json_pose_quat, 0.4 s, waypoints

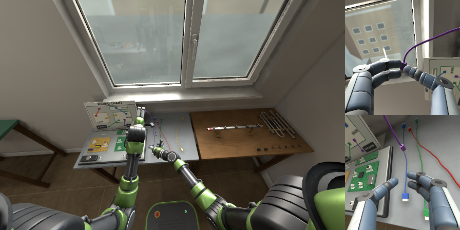R 546 97 841, 72 29 -63, 5 -93 -37, 18, tips 0 -17 144, 12 18 146, -12 18 145. L 634 154 1147, 100 -1 0, 0 26 -97, 3, tips 0 11 130, 12 -10 131, -12 -9 130. Base. Camera 112 -5 1668, 67 -5 -74, -7 -100 0
{"right": {"position": [0.546, 0.097, 0.841], "rotation": [0.183, -0.901, 0.049, -0.390], "gripper": 0.018, "thumb": [0.000, -0.017, 0.144], "index": [0.012, 0.018, 0.146], "middle": [-0.012, 0.018, 0.145]}, "left": {"position": [0.634, 0.154, 1.147], "rotation": [0.560, -0.428, 0.562, -0.432], "gripper": 0.003, "thumb": [0.000, 0.011, 0.130], "index": [0.012, -0.010, 0.131], "middle": [-0.012, -0.009, 0.130]}, "base": [0.000, 0.000, 0.000]}

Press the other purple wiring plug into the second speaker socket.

{"right": {"position": [0.555, 0.102, 0.843], "rotation": [0.166, -0.917, 0.043, -0.360], "gripper": 0.028, "thumb": [0.000, -0.023, 0.146], "index": [0.012, 0.022, 0.147], "middle": [-0.012, 0.022, 0.147]}, "left": {"position": [0.634, 0.153, 1.147], "gripper": 0.000, "thumb": [0.000, 0.005, 0.128], "index": [0.012, -0.002, 0.125], "middle": [-0.012, -0.002, 0.126]}}
